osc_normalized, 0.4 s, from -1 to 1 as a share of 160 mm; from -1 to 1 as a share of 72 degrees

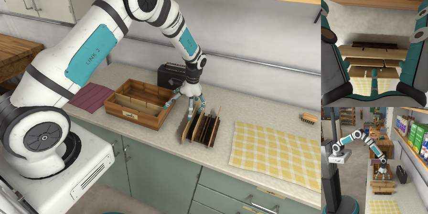R 649 -119 125, 0 1 -100, 74 -67 -1, 158, tips 0 -119 127, 112 -37 129, 49 68 146, -35 48 147, -80 -26 147. Base. Camera -35 -370 717, 66 39 -64, 53 -85 2

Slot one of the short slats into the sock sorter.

[0.044, -0.151, -0.038, -0.002, -0.001, -0.039, -1.00, 0.000, 0.000, 0.000, 0.000, 0.000, 0.000, 0.000, 0.000, 0.000, 0.000, 0.000, 0.000, 0.000, 0.000, 0.000, 0.000, 0.000, 0.000]
